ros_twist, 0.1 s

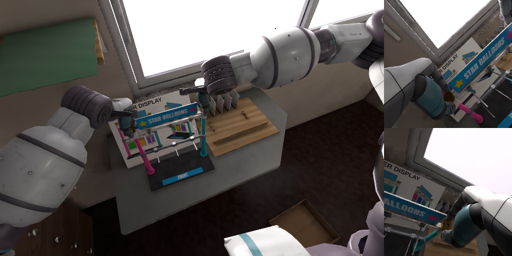R 654 150 339, 0 0 -100, 100 -8 0, 10, tips 21 35 153, 23 78 154, 9 54 81. L 617 431 340, 0 0 -100, -99 13 0, 11, tips 22 -35 153, 24 -78 155, 9 -54 80. Base. Camera 132 279 865, 63 -9 -77, -21 -98 -5

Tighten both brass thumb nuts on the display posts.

right_twist: {linear: {x: 0.000, y: -0.001, z: -0.005}, angular: {x: 0.01, y: -0.01, z: 0.17}}
right_gripper: {position: 0.000}
right_thumb: {thumb_x: -0.014, thumb_y: -0.046, thumb_z: 0.010}
right_index: {index_x: -0.005, index_y: 0.045, index_z: 0.010}
right_middle: {middle_x: 0.001, middle_y: 0.001, middle_z: 0.012}
left_twist: {linear: {x: 0.004, y: 0.001, z: 0.002}, angular: {x: 0.01, y: 0.01, z: 0.22}}
left_gripper: {position: 0.000}
left_thumb: {thumb_x: 0.003, thumb_y: 0.056, thumb_z: 0.010}
left_index: {index_x: -0.005, index_y: -0.050, index_z: 0.010}
left_middle: {middle_x: 0.001, middle_y: -0.001, middle_z: 0.011}
cmd_vel: {linear: {x: 0.000, y: 0.000}, angular: {z: 0.00}}
